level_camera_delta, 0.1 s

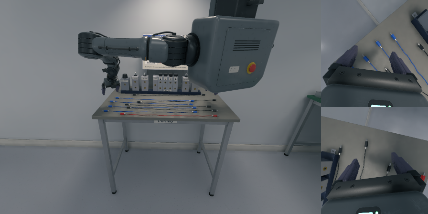R 403 392 1113, 45 87 21, 41 0 -91, 94. L -366 391 1060, -31 86 39, 78 0 63, 94. Base. Camera 504, 1 44 90, 100 -2 0

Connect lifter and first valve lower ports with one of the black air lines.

R501500502500501500460 L508502502500497500460 B500500500
